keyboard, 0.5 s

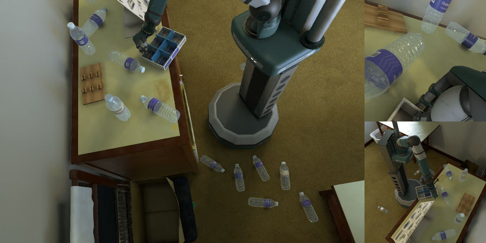R -323 1010 787, 3 97 -26, -86 16 49, 0, tips 15 37 124, 21 52 125, 4 53 125. Base. Camera 2001, -11 93 35, 99 12 0

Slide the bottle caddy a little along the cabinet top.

> d17 s41 i6 q15 l1 x1
